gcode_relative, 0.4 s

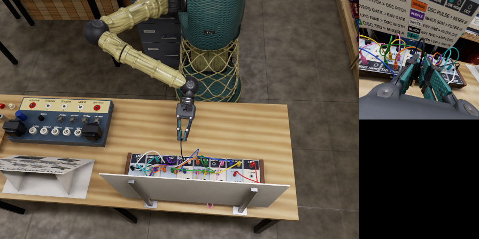R 874 -94 1009, 92 -9 -38, -10 -99 -1, 12. Base. Camera 1381 21 2160, -46 -10 -88, -9 99 -7

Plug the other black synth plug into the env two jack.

G91 G1 X27.8 Y-4.6 Z-8.2 A-1.5 B-17.5 C8.8 S0.0
